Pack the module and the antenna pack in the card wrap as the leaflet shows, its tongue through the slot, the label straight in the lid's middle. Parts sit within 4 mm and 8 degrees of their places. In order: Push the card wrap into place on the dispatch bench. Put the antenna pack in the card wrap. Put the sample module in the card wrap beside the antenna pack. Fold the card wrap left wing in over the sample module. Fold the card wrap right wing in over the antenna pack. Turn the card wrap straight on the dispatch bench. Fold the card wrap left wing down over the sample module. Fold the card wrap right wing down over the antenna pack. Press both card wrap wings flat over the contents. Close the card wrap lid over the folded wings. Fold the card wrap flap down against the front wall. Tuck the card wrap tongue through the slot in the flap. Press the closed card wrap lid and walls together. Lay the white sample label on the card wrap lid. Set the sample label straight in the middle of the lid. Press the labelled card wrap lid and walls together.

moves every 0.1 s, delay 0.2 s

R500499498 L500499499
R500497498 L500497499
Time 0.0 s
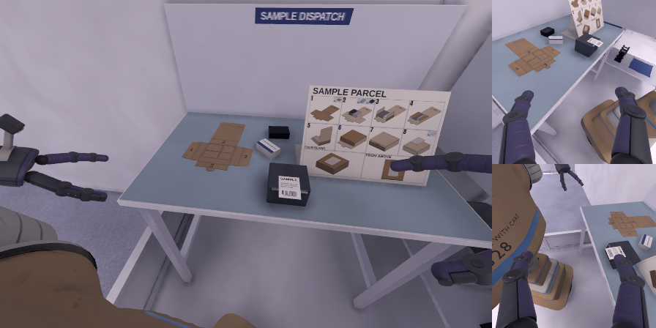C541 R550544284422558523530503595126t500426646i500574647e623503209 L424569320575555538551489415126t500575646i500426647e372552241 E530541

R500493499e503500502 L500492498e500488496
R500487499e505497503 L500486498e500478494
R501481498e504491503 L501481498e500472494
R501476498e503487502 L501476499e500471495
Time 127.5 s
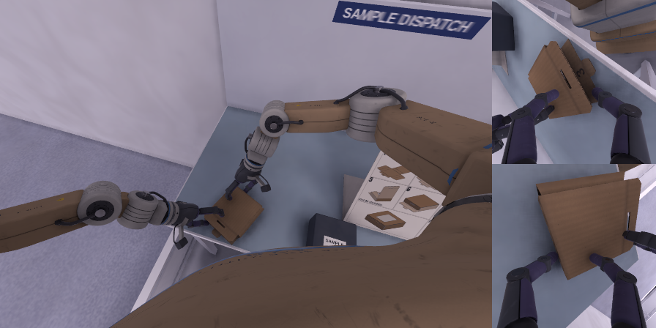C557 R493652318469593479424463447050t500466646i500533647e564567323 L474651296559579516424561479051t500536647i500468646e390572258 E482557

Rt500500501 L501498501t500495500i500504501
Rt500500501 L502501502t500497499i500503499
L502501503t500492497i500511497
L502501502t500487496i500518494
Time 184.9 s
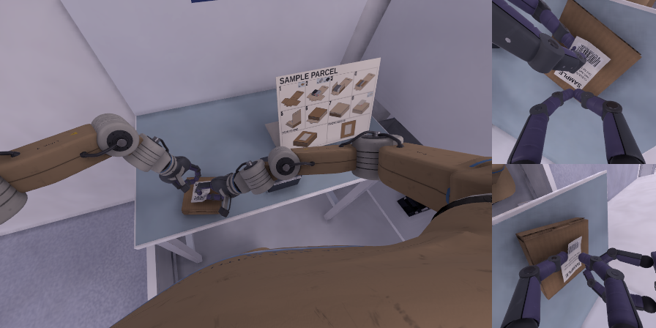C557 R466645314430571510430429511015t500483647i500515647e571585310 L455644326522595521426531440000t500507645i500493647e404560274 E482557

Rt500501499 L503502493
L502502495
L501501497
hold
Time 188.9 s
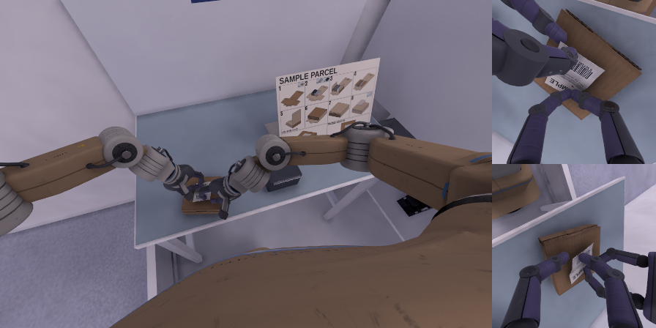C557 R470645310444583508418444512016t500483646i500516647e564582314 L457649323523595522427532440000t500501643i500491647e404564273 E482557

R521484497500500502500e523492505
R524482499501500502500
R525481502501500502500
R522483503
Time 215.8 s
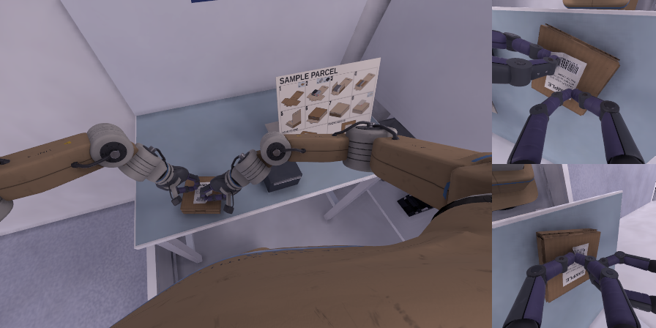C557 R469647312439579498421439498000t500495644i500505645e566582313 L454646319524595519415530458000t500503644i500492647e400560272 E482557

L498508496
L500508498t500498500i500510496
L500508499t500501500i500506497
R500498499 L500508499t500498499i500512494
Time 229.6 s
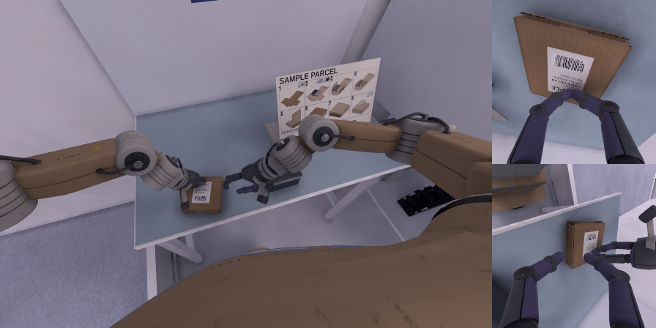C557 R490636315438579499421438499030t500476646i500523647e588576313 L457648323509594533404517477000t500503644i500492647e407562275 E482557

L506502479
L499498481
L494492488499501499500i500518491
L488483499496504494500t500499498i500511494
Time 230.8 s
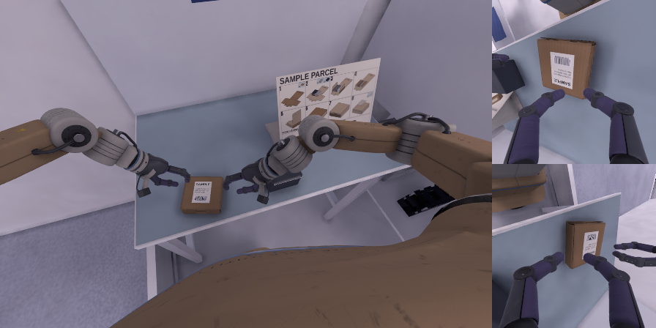C557 R491636315438579499421438499030t500476646i500523647e589576313 L445637322543590510411544489029t500523646i500477647e392555269 E482557

L499499499499501498500
L500499498
L500499498500500500500
hold
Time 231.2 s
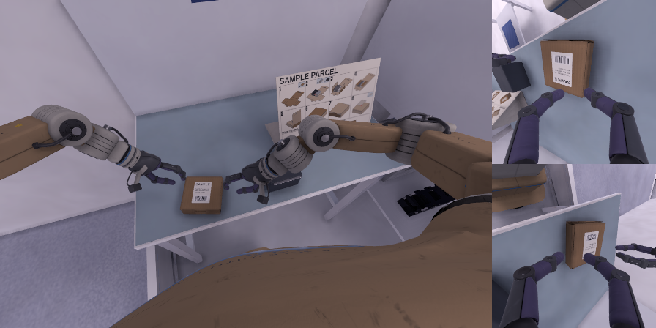C557 R491636315438579499421438499030t500476646i500523647e589576313 L443636323550587505414550491030t500524646i500477647e393554270 E482557

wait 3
R499498498 L500499498
hold
L500499498
hold
hold
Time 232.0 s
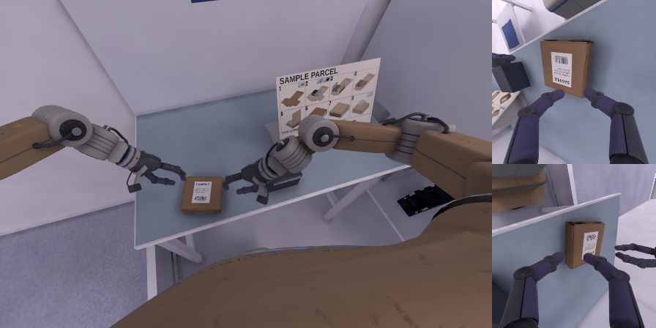C557 R490636314438579499421438499030t500476646i500523647e588576313 L443636323550587505414550491030t500524646i500477647e393554270 E482557

R489510505 L501509495
R477520510 L503520492
R473524511 L505524492
R476523509 L506523493
R484517505 L507516495
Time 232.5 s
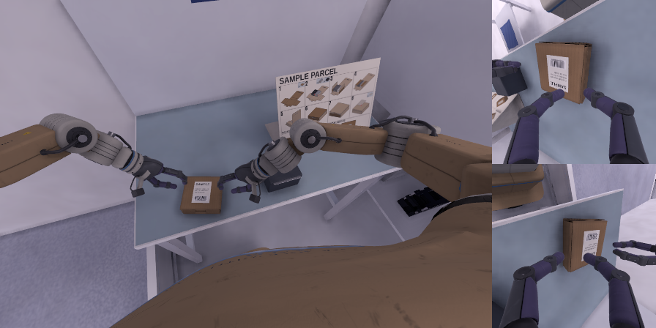C557 R484641317438579499421438499030t500476646i500523647e583578314 L444642321550587505414550491030t500524646i500477647e394557270 E482557

R490510502 L507509496
R494503500 L507503497
R494500500 L507500498
R495499500 L506498499
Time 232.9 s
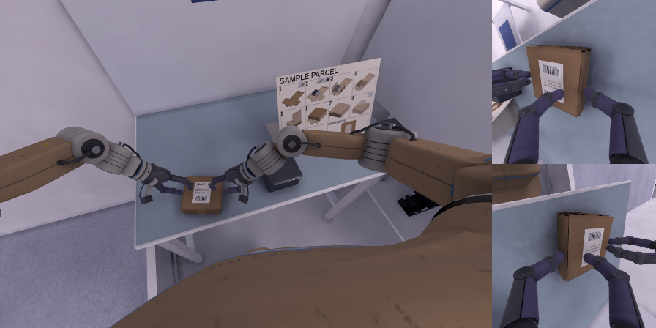C557 R478648320438579499421438499030t500476646i500523647e575582313 L447649320550587505414550491030t500524646i500477647e396562269 E482557

R496498499e495497503 L505498499
Rt500501500
R499499499
Lt500499499
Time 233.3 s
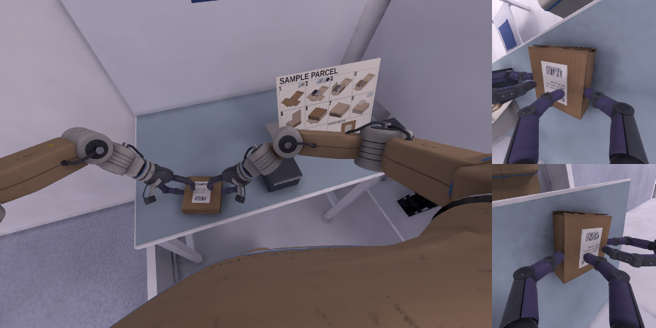C557 R476648320439579499421439499030t500476646i500523647e573582313 L449649320550587505414550491030t500524646i500477647e397562270 E482557

hold
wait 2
R503498499 L497498499
R506496499t500496500i500506500 L494496498t500505500i500493500
R509490498500503498500t500490500i500510500 L491490497501498502500t500510500i500490500
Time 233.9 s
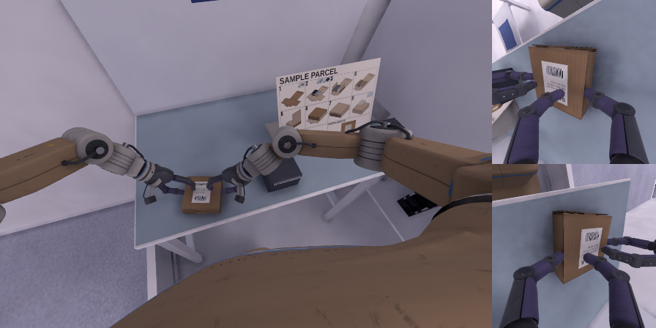C557 R476648320439579499421439499030t500476646i500523647e573581313 L449649320550587505414550491030t500524646i500477647e397562270 E482557

R512482496500505496500 L489481496502496504500
R515470492499507494500 L486470495503495506500
R517462488499509492500 L483463492504494507500e475477490
R518456486499510491500 L482457491504493508500
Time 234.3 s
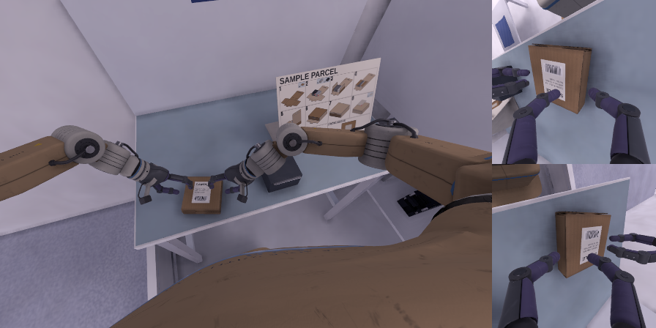C557 R479644319441580501420441502046t500468646i500531647e576580314 L445645319547588508413548489047t500532646i500469647e393560267 E482557

R518456486499509492500e485465522 L482457490504493508500
R515464489499507494500e486462521 L486465492502495506500
R511475492499504495500e488466516 L491475495501497503500
R507486495e492478509 L496486497500499501500
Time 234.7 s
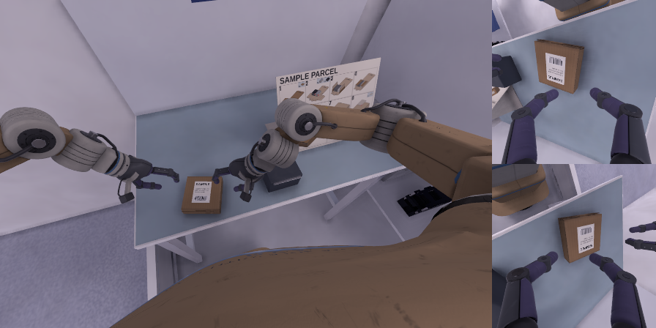C557 R487628315450586508415449513050t500466646i500533647e574570321 L438628316536592518409538483050t500534646i500467647e382550262 E482557

R503493497e496486505 L499493498
R502497498500501499500
hold
hold
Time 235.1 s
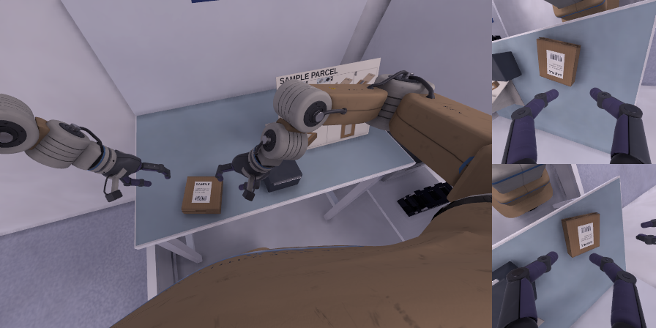C557 R490621313454588509414453517050t500466646i500533647e571560325 L435622315532593520409536481050t500534646i500467647e380546260 E482557

hold
hold
hold
hold
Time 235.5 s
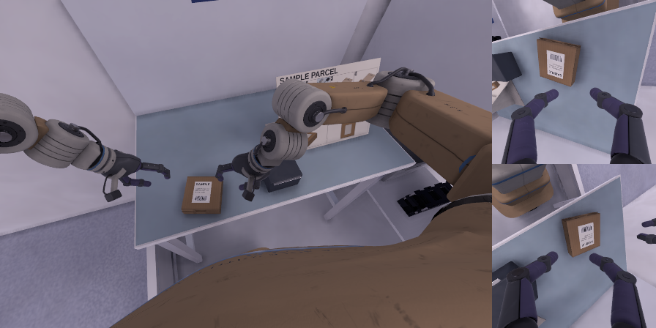C557 R490621313454588510413453517050t500466646i500533647e571560326 L435622315533593519409536481050t500534646i500467647e379546260 E482557

hold
hold
hold
hold
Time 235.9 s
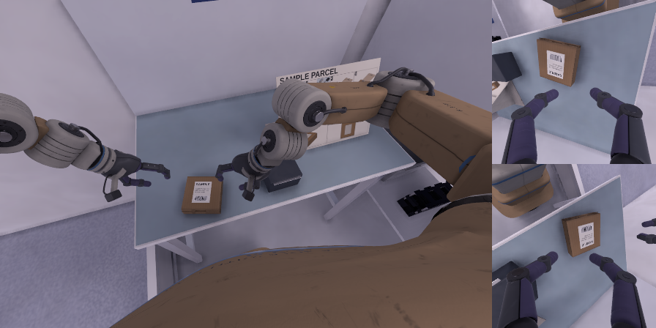C557 R490621313454588510413453517050t500466646i500533647e571560326 L435622315533593519409536481050t500534646i500467647e380546260 E482557

hold
hold
hold
hold
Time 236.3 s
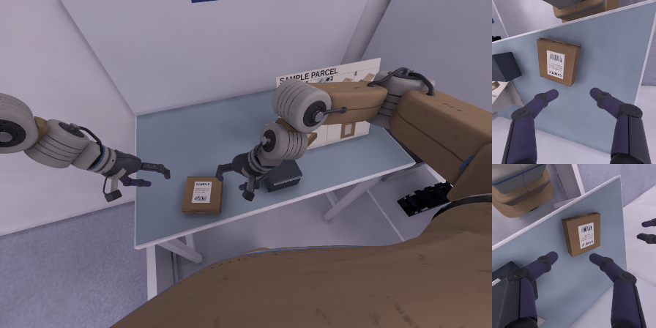C557 R490621313454588510413453517050t500466646i500533647e571560326 L435622315533593519409536481050t500534646i500467647e380546260 E482557

done
